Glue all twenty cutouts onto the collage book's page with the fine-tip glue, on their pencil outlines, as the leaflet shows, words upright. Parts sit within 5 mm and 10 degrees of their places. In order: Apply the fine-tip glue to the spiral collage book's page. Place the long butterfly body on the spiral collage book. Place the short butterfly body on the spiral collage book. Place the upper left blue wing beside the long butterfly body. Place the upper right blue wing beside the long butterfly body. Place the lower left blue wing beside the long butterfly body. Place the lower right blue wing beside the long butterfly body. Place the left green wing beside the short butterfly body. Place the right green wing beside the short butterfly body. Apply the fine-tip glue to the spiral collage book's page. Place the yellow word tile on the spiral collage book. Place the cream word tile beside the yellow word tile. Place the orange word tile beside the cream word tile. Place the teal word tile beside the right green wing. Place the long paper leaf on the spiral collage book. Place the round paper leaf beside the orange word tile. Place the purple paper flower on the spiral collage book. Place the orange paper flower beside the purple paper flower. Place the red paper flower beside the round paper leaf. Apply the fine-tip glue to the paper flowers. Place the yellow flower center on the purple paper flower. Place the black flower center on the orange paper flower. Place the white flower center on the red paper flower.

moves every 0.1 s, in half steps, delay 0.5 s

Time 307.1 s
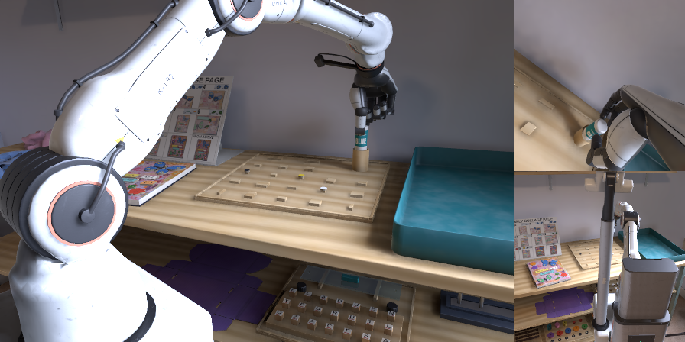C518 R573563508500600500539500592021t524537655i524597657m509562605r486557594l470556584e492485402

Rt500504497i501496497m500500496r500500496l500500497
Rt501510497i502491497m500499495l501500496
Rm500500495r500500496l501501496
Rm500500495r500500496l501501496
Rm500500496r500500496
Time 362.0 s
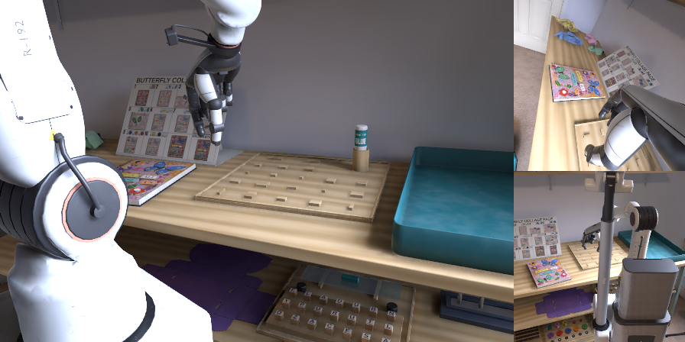C518 R473547459500600500454500589046t521520675i521612676m509562606r486557593l469555585e440455349

hold
hold
hold
hold
hold
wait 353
done
